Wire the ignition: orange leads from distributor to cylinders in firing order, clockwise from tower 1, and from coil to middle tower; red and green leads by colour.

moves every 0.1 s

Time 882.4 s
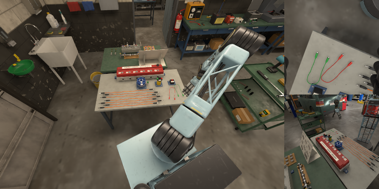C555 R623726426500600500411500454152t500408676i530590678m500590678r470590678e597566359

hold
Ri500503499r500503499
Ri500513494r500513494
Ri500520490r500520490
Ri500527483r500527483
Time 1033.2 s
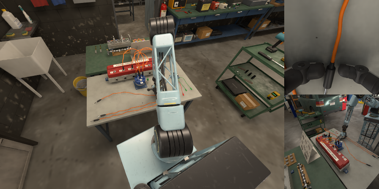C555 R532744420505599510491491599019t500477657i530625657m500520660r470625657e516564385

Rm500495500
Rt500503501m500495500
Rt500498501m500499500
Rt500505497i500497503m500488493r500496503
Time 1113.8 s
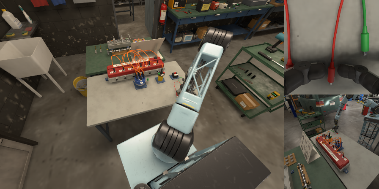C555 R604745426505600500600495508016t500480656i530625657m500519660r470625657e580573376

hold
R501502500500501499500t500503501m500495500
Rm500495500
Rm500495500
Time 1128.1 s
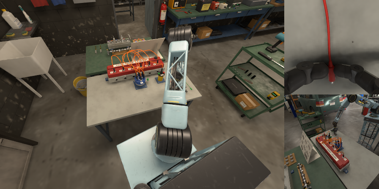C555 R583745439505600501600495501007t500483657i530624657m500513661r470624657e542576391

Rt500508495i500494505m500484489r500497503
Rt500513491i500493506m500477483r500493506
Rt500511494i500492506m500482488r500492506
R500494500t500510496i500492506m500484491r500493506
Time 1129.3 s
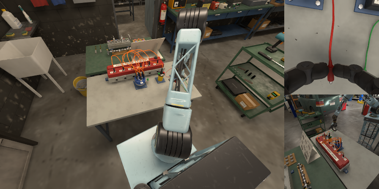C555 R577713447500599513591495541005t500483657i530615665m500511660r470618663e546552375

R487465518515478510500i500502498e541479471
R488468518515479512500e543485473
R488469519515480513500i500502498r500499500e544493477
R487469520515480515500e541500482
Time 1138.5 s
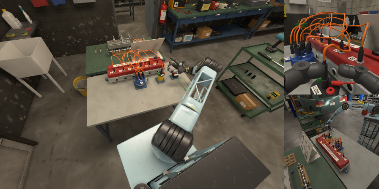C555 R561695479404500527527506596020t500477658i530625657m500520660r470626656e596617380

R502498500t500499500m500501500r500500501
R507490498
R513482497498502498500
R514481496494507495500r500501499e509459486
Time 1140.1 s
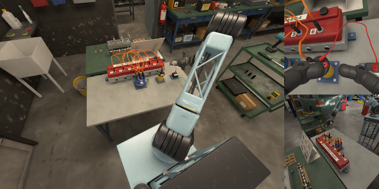C555 R572686476455566560589534529021t500476658i530625657m500521660r470623658e574554366

R498502501483518487500
R497502502484516487500
R496502503486515488500e452489508
R496503504487513489500e455495509
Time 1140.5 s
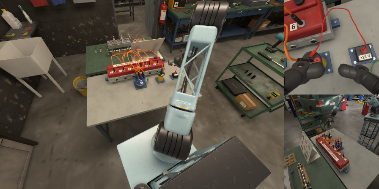C555 R572687476479583552597523502021t500476658i530625657m500521660r470623658e556546368

R497503504488513490500e452500512
R495504504487512491500e446505516
R494505504487512491500e444510518
R494505505487512492500e444516519
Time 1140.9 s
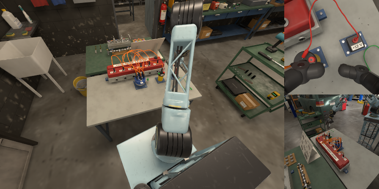C555 R571689477497592539598510482021t500476658i530625657m500521660r470623658e537547373

R494506505486513492500e445521520
R492508505485513492500e448527521
R491509506485513492500e452532521
R489511507486513493500e458538521
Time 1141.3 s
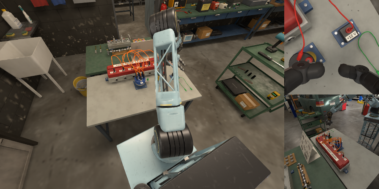C555 R569692479512597520593496464021t500476658i530625657m500521660r470623658e518556381

R487512508488511494500e466537519
R484514508493506496500
R486512506
R492507503
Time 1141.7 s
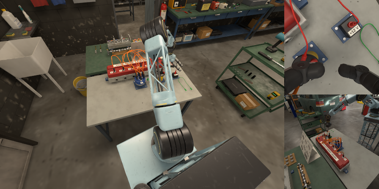C555 R564696481517598511590489457021t500476658i530625657m500521660r470623658e508567386

R498502501500500500500
hold
hold
R498509505500499501500
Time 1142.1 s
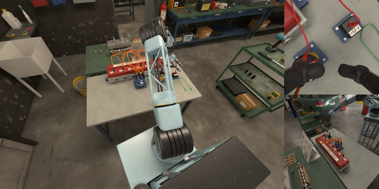C555 R564697482517598511590489457021t500476658i530625657m500521660r470623658e508568387

R495518511501498501500
R487524514
R479521513
R475516511
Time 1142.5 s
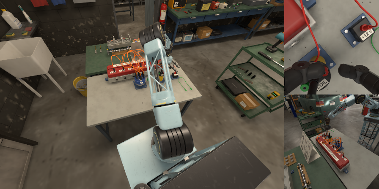C555 R558705487516598511590490459021t500476658i530625657m500521660r470623658e507574390

R478514510
R486515507
R492516503
R497516501
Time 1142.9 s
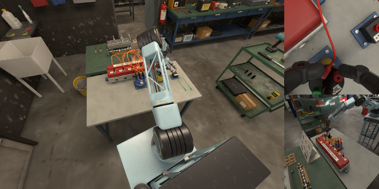C555 R552711489516598512590490459021t500476658i530625657m500521660r470623658e504580392

R499515500
R498512499
R495507498
R493503497
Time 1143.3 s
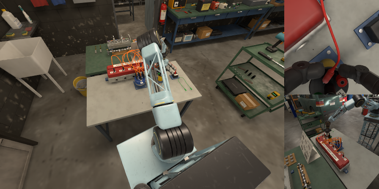C555 R551715489516598512590490459021t500476658i530625657m500521660r470623658e504582393

R493502497
hold
hold
hold
R499500499t500502500m500498500
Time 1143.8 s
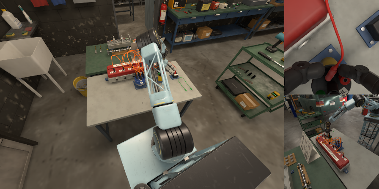C555 R550716488516598512591490459021t500477658i530625657m500521660r470623658e503582392

Rt500505500m500495500
R498500499t500505500m500495500
Rt500504500m500495500
Rt500503500m500495500
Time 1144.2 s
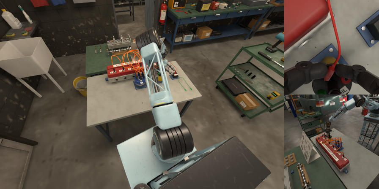C555 R549716488516598512591490459011t500481658i530625657m500516660r470623658e502581392

Rt500503500m500495500
Rt500501500m500499500
Rt500507496i500497503m500488493r500499500
Rt500514491i500493506m500476485r500496503
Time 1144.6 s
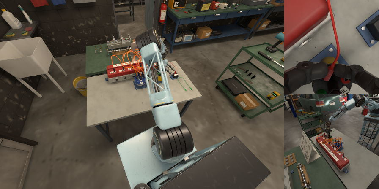C555 R549716488516598512590490459006t500483658i530624658m500512660r470621661e502581392

Rt500520487i500493506m500469477r500493505
Ri500492506m500471479r500494505
R501497500i500492506m500471479r500496503
R501492502t500519488i500492506r500498502
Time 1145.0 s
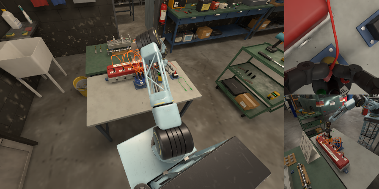C555 R549715488516598512590490459003t500484657i530614666m500511659r470610669e502581392

R505484502i500492505r500498501
R512477500i500492505
R520469495500497500500i500492505r500497502
R526461490500492500500i500492505r500495503
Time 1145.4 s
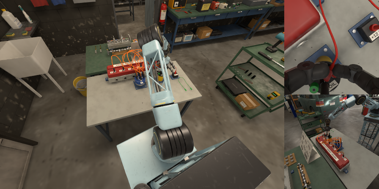C555 R555705487516598512592490461003t500484657i530604672m500511659r470607670e504576390

R526459488500484500500i500492504
R520463489500475500500
R513470492499469500500r500498501
R508475494499468500500i500497501r500498501
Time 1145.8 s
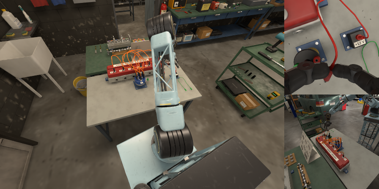C555 R562691484511598517599490495003t500484657i530597675m500511659r470603673e515561384

R506479495500467500500
R504484495500467500500r500498501
R503487496501467501500
R502489497502467501500
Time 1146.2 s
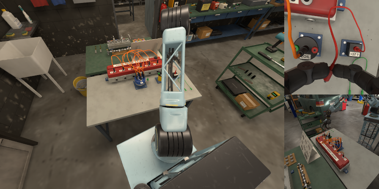C555 R563685482502598521591490539003t500484657i530595676m500511659r470601674e528553378

R502492496504468502500r500498501
R501494496506469504500
R500497497507471507500
R500499498508474509500
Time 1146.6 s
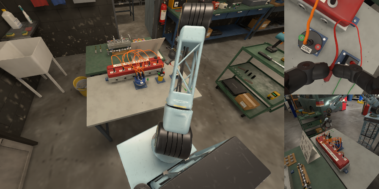C555 R563683481487595527568489573003t500484657i530595676m500511659r470600675e545548373

R500501498508476510500
R499503498508476511500r500498501e552512492
R498504499508476513500
R497507499508476516500e555529498
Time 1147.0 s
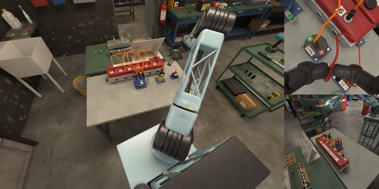C555 R562683481464589528542488590003t500484657i530595676m500511659r470598675e565552370

R497510499509477521500e559540500
R496514499510481525500e562552501
R494517499510488529500e561559500
R493520499510493531500e549562503
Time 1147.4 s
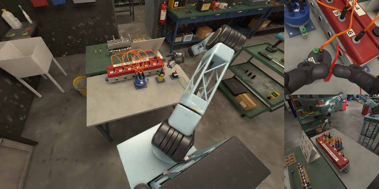C555 R559688480431568527524486596003t500484657i530595676m500511659r470598675e587570370

R492522500510495532500e534565510
R491525501509496530500e522568516
R490525502508497527500e519569513
R490524501506498522500e518565508
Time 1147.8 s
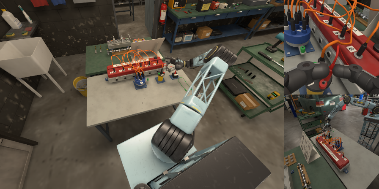C555 R555696481410534528524483596003t500484657i530595676m500511659r470598675e598594374

R490523501503499514500e516553503
R490521502501499507500e508537503
R493513502501500503500e501518503
Re499506502
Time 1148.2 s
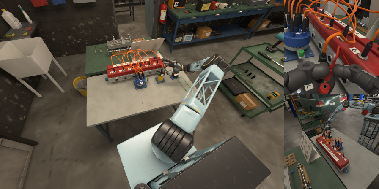C555 R552702481407525528524483596003t500484657i530595676m500511659r470598675e602610375

hold
R499500499
hold
R500501500502500500500
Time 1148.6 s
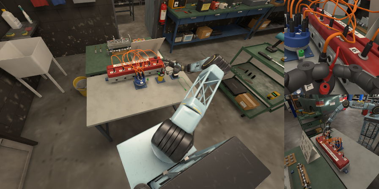C555 R552702481407525528524483595003t500484657i530595676m500511659r470598675e601609375

R501503499505500501500
R501505499507500501500
R501506498507500501500
R500506499505500501500
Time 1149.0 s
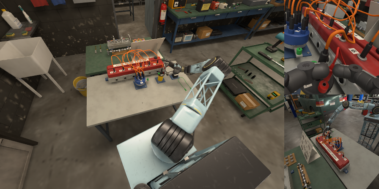C555 R552704481407521530525475594003t500484657i530595676m500511659r470598675e603612374

R499506500503500501500
R498505501
R498506501
R498506500
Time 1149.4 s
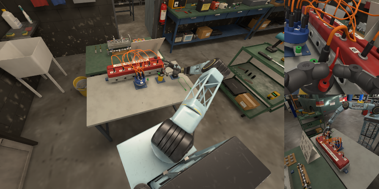C555 R552707481407520530525473593003t500484657i530595676m500511659r470598675e604616374

R498506500
R499507500
R500508500
R500510500
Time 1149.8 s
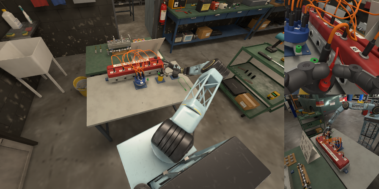C555 R552707482407520530525473593003t500485657i530595676m500511659r470598675e604617375

R500512500
R500513500
R501513500
hold
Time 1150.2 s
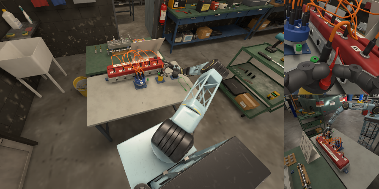C555 R552708482407520530524472593003t500485657i530595676m500511659r470598675e604618376

hold
hold
R499506501t500511494m500482490
R500501500t500501499m500497499
R503499499t500499500m500499500
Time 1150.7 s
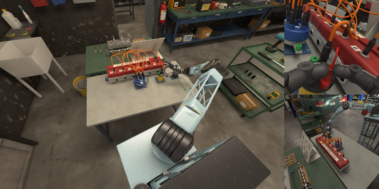C555 R552708481407520530524472593005t500483658i530595676m500512659r470598675e604617375

R507497498m500500499
R514493496t500499499m500500499
R521486494t500499499m500500499
R525471492t500496499i500504498m500505500r500504498
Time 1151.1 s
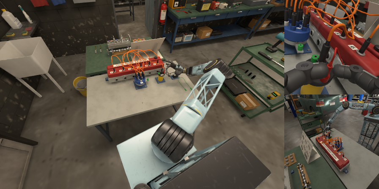C555 R558704479407520531525473593007t500482657i530595676m500512659r470598675e606615373

R525456491t500495500i500515492m500508501r500515491
R525446490499501499500i500520488r500516490
R526447489498503497500t500498501i500519488r500514490
R527458486496508492500i500515489r500513490e511442469
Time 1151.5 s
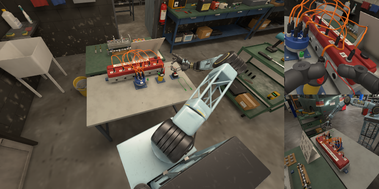C555 R569684476409523533527474593018t500478657i530616664m500519660r470615665e610599365

R526471483493514487500r500510492e514438459
R526482480490518483500i500506495r500507494e513437452
R528492477488521481500e509440450
R530501475486523480500e500442456
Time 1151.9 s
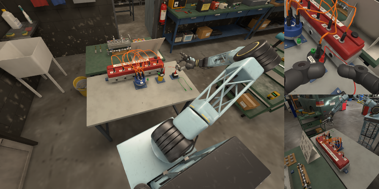C555 R580679468428548550545479586019t500478658i530623658m500520660r470624658e615575348

R532511472483524479500i500501499r500501499e483442471
R532517472481524480500e464443490
R530523473480523481500e453451507
R530526474480522482500e451462516
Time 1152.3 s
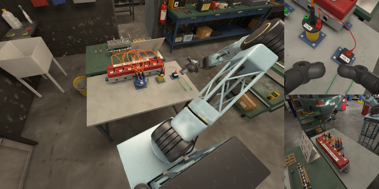C555 R593687457461576552567484572019t500478658i530624657m500520660r470624657e605554341

R527526477480520485500e454474522
R524525480481518487500e455484528
R520525483482516489500e453491534
R518526485483515490500e452498538
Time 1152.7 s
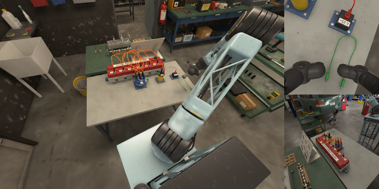C555 R603698448486591538581489557019t500478658i530624657m500520660r470624657e589547349

R518527486482515491500e454506541
R518528487481515492500e456514543
R518533487479516492500e459524547
R516539488478517492500e465535549
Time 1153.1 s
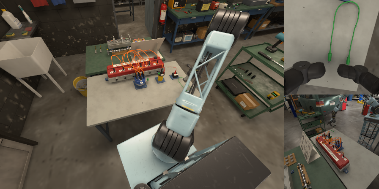C555 R611710442500599516591493541019t500478658i530624657m500520660r470624657e574552364

R514542490480515493500e473542546
R510543493484512495500
R505538496490507497500
R501530499
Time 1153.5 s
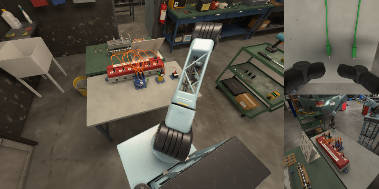C555 R615726439506600497596495528019t500478658i530624657m500520660r470624657e567567379

R500518500
hold
R500501500
hold
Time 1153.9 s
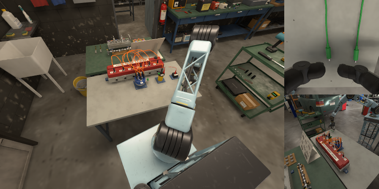C555 R615729439507600496596494528019t500478658i530624657m500520660r470624657e567571381

hold
R498509501500496500500
R497518503500493501500
R496524504500491501500
R498522505500492500500
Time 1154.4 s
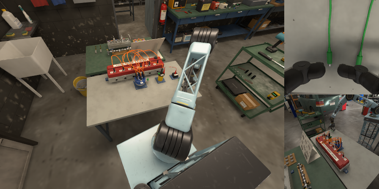C555 R614735440507600497593495536019t500478658i530624657m500520660r470624657e569575382

R497521503500494500500
R498520502
R500517500
R500513500
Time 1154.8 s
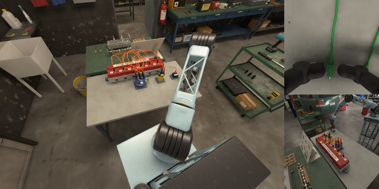C555 R613743441506600497591495541019t500478658i530624657m500520660r470624657e570581385

R500509500
R500507500
hold
hold
hold
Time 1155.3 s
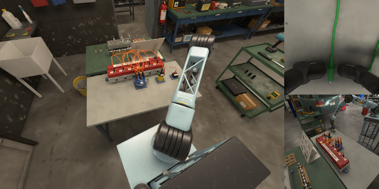C555 R614745441506600497591496541018t500478657i530624657m500520660r470624657e571583386

Rt500502501m500497500
Rt500503501m500495500
hold
Rt500503501m500496500
Rm500496501
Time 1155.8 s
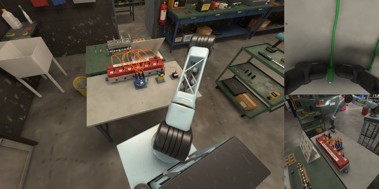C555 R614745441506600497591496541010t500481656i530624657m500515659r470624657e571583386

Rt500502502m500496501
Rt500498501m500500501
Rt500505498i500497503m500490494r500497503
Rt500512493i500495505m500479486r500494505
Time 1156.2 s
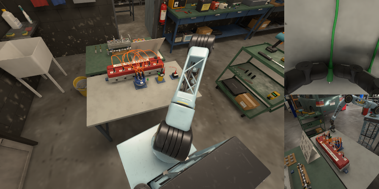C555 R614745441506600497591495541005t500483656i530623658m500511659r470623658e571583386

R500503499t500517490i500493506m500473480r500493506
R500496498t500515492i500492506m500476484r500492506
R498484497t500514493i500492506m500478486r500492506
R491472491500499500500t500512494i500492506m500480488r500492506
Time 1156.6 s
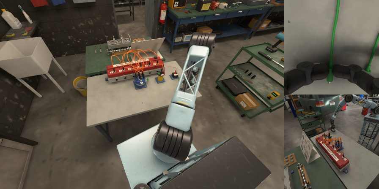C555 R613741440507600497591495541003t500484656i530614666m500510659r470614666e570581385

R479464480500497500500i500492505r500492505
R466465468500494500500t500512494i500493504m500481488r500492505
R455470460500491500500t500510495m500484490
R448477456502490500500t500508497i500497501m500487493
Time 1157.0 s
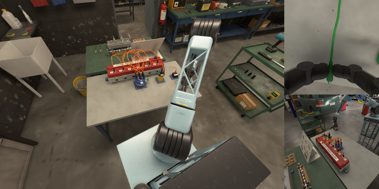C555 R599728428507600499587494549003t500484656i530606671m500510659r470605671e563563378

R445482456507489499500t500505498i500501500m500491496r500501499
R443484457512489500500t500503499i500504498m500495498r500504497
R441485459516488500500t500501499i500506496m500497499r500507496
R440487463519487502500i500507495r500508495
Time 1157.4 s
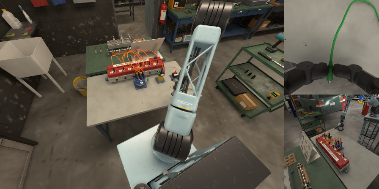C555 R576722411507598518578483560005t500483657i530610668m500511660r470611668e558546367

R440489468521486503500t500502499i500507495m500497498r500507496e530483470
R441490473522485505500t500504499m500495498r500505497
R440491481523483507500i500503498
R440492488524482510500r500504497
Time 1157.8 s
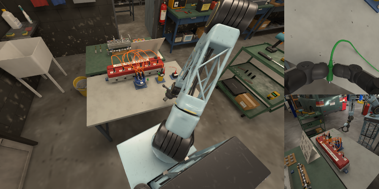C555 R552717402495588547565467568005t500483657i530616664m500511660r470617664e569542358

R444493499523481514500
R447494508521480517500
R454494518518481518500
R461496524514482520500
